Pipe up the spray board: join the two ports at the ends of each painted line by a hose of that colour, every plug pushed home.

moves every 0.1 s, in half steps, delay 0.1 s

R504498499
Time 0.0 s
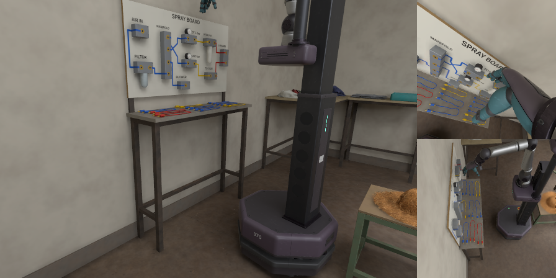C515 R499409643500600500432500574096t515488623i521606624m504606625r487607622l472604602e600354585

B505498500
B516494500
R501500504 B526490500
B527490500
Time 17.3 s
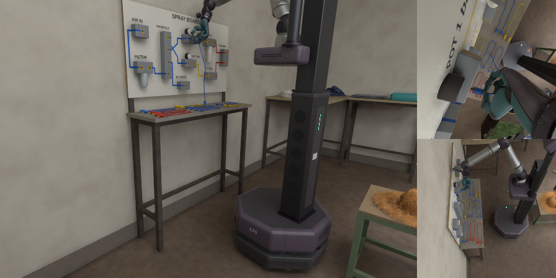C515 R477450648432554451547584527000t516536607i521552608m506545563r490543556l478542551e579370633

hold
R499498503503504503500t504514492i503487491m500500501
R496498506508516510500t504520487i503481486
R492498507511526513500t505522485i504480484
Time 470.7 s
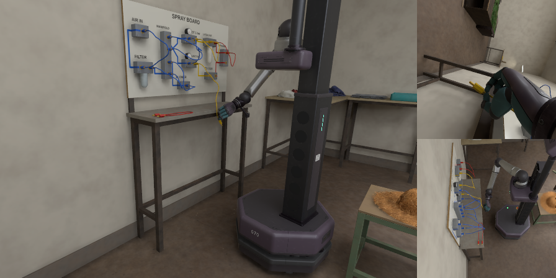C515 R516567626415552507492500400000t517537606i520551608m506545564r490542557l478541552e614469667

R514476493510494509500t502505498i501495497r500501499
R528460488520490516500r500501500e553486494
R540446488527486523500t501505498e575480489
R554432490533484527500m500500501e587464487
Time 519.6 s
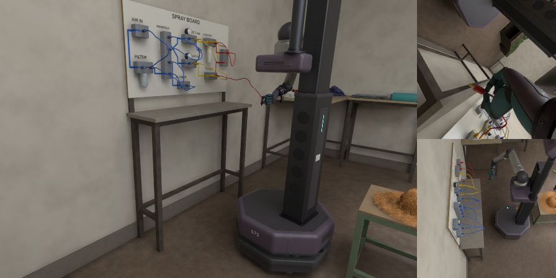C515 R596542695401513505502551414000t516537607i519552608m507545563r490543556l478541551e647451658

R520360569541466509500t502510495i502490494
R497358566541466509500t502507496i501493495
R475360563541466509500t502505498i501495497
R448364558541466509500
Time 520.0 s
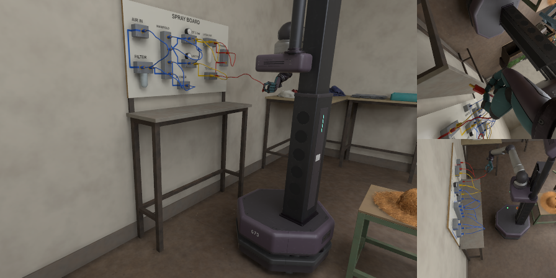C515 R599520705401510489514569429000t516536607i519552608m507545563r490543556l478541551e645440659

R429370552541466509500m500500501r500500501l500500501
R409378544541466507500
R395388538541468507500
R382398532543468508500e442448509
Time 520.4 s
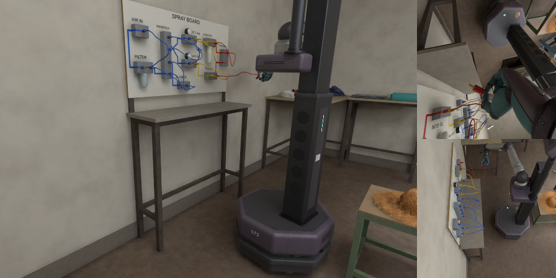C515 R589500713404510473523583449000t517536607i519552609m507545563r490543557l478541552e638430661

R372410527541468509500
R365422521541466509500
R360432516541466509500
R364446511541468507500
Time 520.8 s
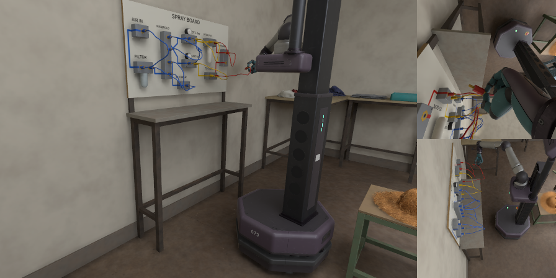C515 R569487717410513459525593474000t516536607i519552609m507545564r490543557l478541552e628422662

R374458507539470508500
R394470505532474506500m500500501r500499501
R417480503525480504500
R448488501516488503500
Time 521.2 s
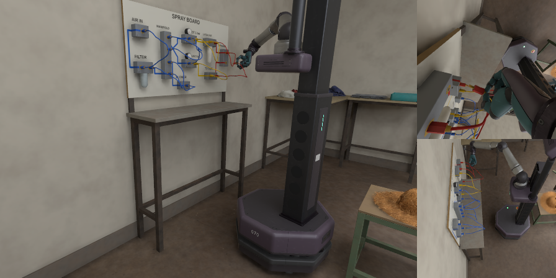C515 R550481719417519447524597497000t516536607i519552609m507545564r490542558l478541552e616418663

R473494501
hold
R497498499503500501500
hold
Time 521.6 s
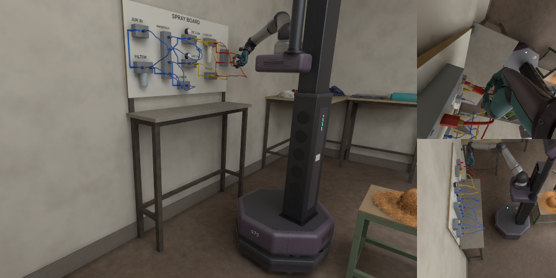C515 R545480719419521445523597502000t516536607i519552609m507545564r490542558l478541552e612418664

hold
R495500498503496503500
R489504499504492505500
R483506500506488506500
R481508500507486508500
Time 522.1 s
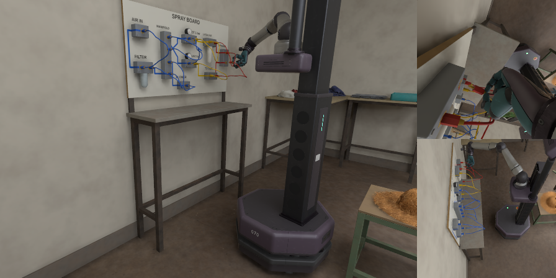C515 R545480719419520444522598504000t516536607i519552609m507545564r490542558l478541552e612419664

R482506502
R485502505
R487500506
R487498506
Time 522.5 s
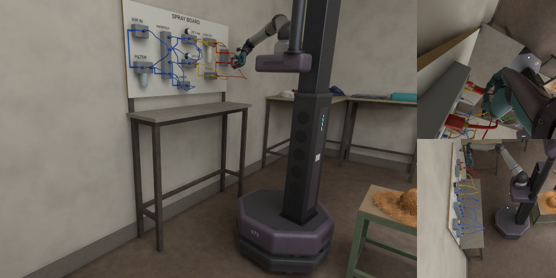C515 R542481720422519440518598508000t516536607i519552609m507545564r490542558l478541552e610422665

R490498508
R492498509
R497496510
R498496511
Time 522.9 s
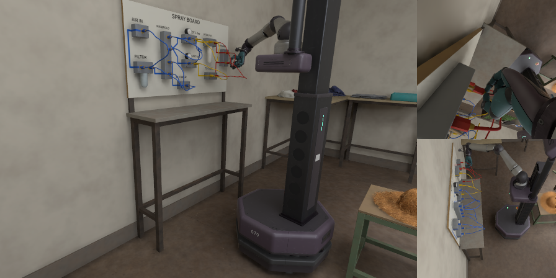C515 R540481721422519440518598508000t516536607i519552609m507545564r490542558l478541552e607424666

Rt502506497i501494496r500500499
R496498506t502507496
Rt503508496i502492495
hold
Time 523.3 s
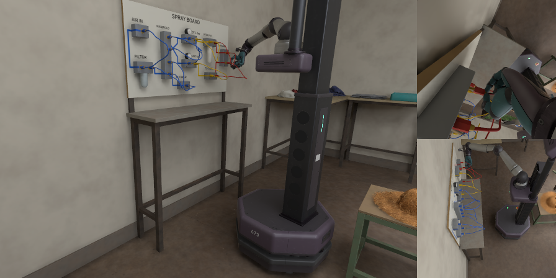C515 R541481723422519440518598508000t515536607i519552609m507545564r490542557l478541552e606426667

R494496500t503509495i501491494
Ri499490494
Rt503510494r500501500
R501498496t504510495m500500499r500501499
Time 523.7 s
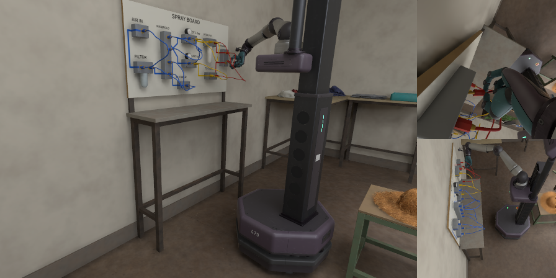C515 R540481723422519440518598508000t515537607i523551608m507545564r490542557l478541552e606426667

R509496490i501490494l500500499
R516498486
R519496483499504496500
R519494481496508495500t504508496i501493495m500500499
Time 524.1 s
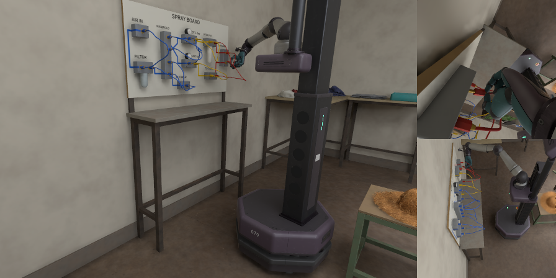C515 R541481723422519440518598508000t514537606i519551608m507545564r490543556l478541551e607425667

R519492481493512492500t504505498i501495497
R517492482493512492500e526476489
R513494487496510493500
Rm500500501
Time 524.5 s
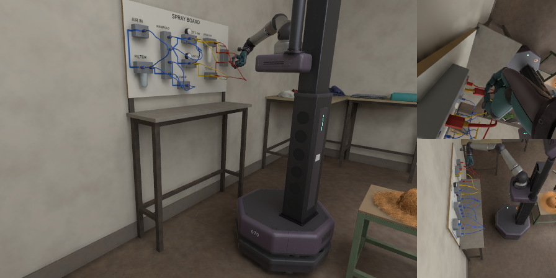C515 R543480721420520443521598505000t514536607i519551608m507545563r490543556l478541551e611420665

hold
hold
hold
hold
R494502496497496497500
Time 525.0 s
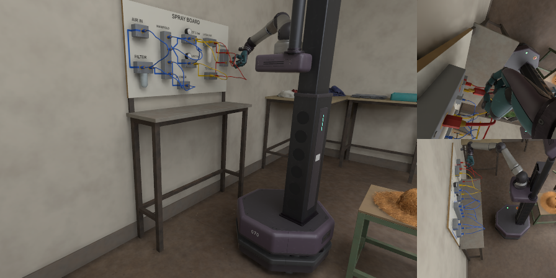C515 R544480720419521446523597503000t515536607i520551608m507545564r490543556l478541551e612419664

R488506496494494494500
R482512496492492490500
R478512497492492490500
R481510500
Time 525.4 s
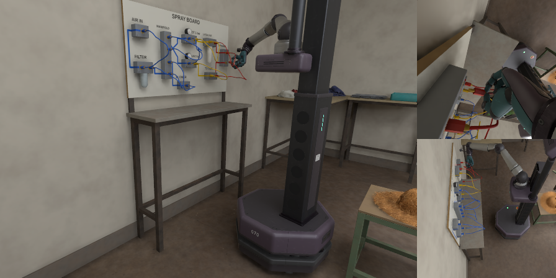C515 R543481719421522443526596501000t515536607i520551608m507545564r490543556l478541551e609421665

R484506503497496497500
R487500506
R489498506
R490496508
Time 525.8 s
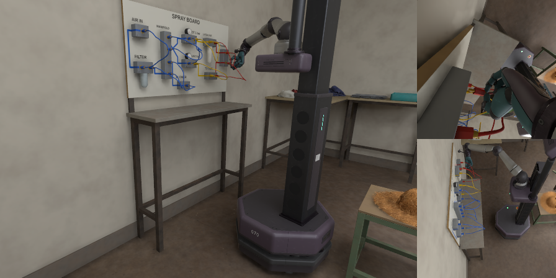C515 R540483720423523440529596500000t515536607i520551608m507545564r490543556l478541551e604425667

R492496507
R494494508
R497492510
R499492509500500500500t503506497i500494496
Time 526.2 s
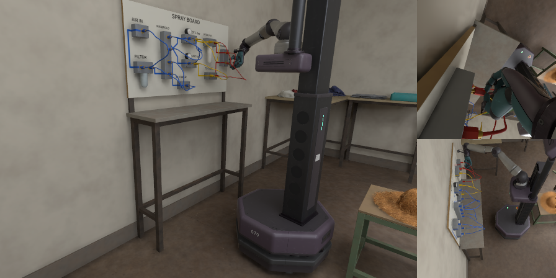C515 R539482722423523440529596499000t515536607i520552609m507545564r490543556l478541551e601428668

Rt503507497
Rt504508496i502492495m500500499
Rt504509495
Rt504510495i502490494
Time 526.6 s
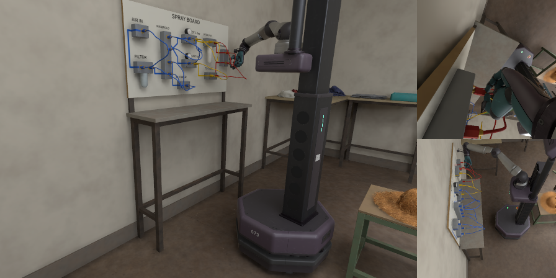C515 R539482723423523440529596499000t514537607i519552609m507545563r490543556l478541551e600430668

Rt504511494i502490493
Ri502489493
R496494501503506503500t505517490i503484488m500500501
R496492506506514506500t506522486i504480484
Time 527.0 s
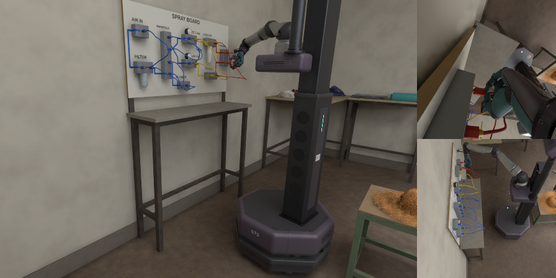C515 R539482723423523440529596499000t514537606i520552608m507545563r490543556l478541551e600430668

R492488509510520509500
R489486512510524511500m500500499
R486486515510520509500t507521485i505479483
R482488515506514506500
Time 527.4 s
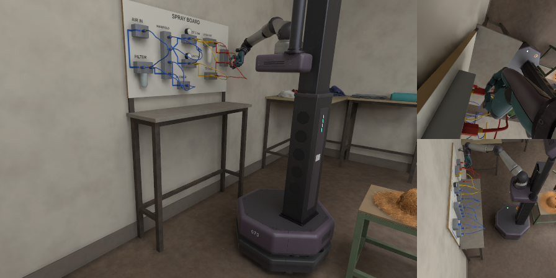C515 R539481724417521449525597500000t513538606i519552608m507545563r490543556l478541551e605425667

R476490517t507518488i504481486
R472492518
R472492516t507519487i505480485m500500501
hold
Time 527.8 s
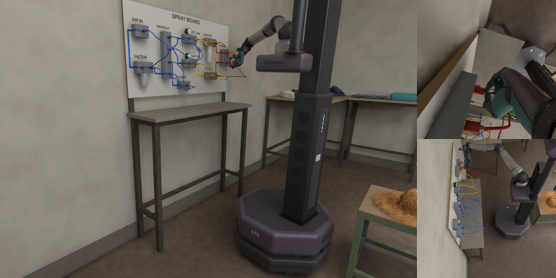C515 R538480725415521452524597500000t513539606i519553609m507545562r490543556l478541551e607424666

Rt507520487i505479484
R476494510t507520486i505478483
hold
hold
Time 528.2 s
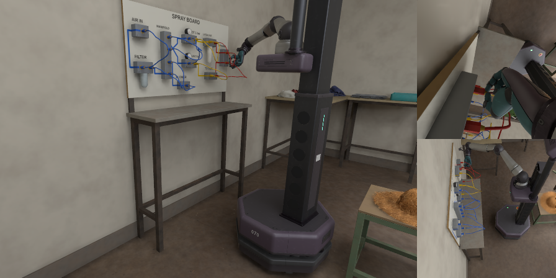C515 R538480725414521453524597500000t513539606i519553609m507545563r490543556l478541551e606424666

R487496505501500502500m500500499
R497496499t507517488i504482486m500500501r500500501l501500501
R499496498500500500500t505505495i501495494m499499505r500498504l501499503
R499496498t505493499i499508498m499499509r500498507l501498507
R500496500t505490502i499512500m500499505r500499505l500499505
